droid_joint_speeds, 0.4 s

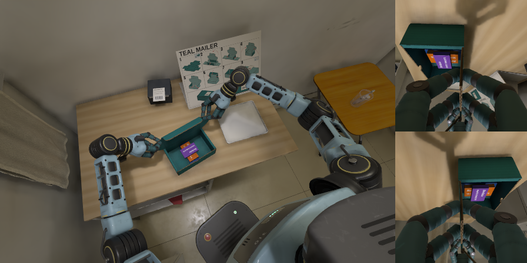R joints 47 45 -44 83 95 -78 -151, 542 -173 956, 6 64 -76, -99 11 1, 0, tips 18 -6 130, 19 6 130, -19 6 130, -19 -6 130. L joints 54 21 -39 64 81 -89 -159, 568 75 958, -8 -64 -77, 99 -10 -1, 0, tips 19 6 130, 19 -6 131, -19 -6 131, -19 6 130. Torso joints 736. Base. Camera 225 118 1701, 34 -26 -90, -62 -79 -1

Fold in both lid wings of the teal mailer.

[-0.38, 0.42, 0.03, 0.94, -0.67, 0.70, 1.59, 1.00, 0.000, 0.000, 0.000, 0.000, 0.000, 0.000, 0.000, 0.000, 0.000, 0.000, 0.000, 0.000, -0.50, 0.40, 0.02, 1.15, -0.50, 0.58, 1.50, 1.00, 0.000, 0.000, 0.000, 0.000, 0.000, 0.000, 0.000, 0.000, 0.000, 0.000, 0.000, 0.000, -0.001, 0.000, 0.000, 0.000]
